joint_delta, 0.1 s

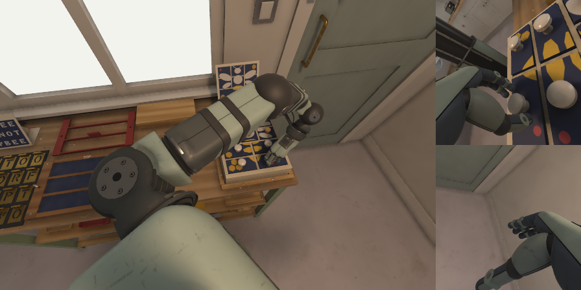R joints 153 -12 -61 123 -57 -9 -17, 430 -357 359, 0 0 -100, 100 0 0, 81, tips 13 -10 103, 18 89 104, 3 90 105, -11 90 102. L joints 99 -7 -9 53 -61 -77 -124, 474 142 101, 0 -2 -100, 100 -4 0, 42, tips 17 -13 104, 20 -67 106, 4 -67 105, -9 -35 51. Torso joints 794. Base. Head 47 58. Camera 102 49 712, 36 38 -85, 73 -69 0

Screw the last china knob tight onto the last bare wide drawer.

L500500500500500500500518t497509500i500491500m501492500r500501503 B500500500 E500500
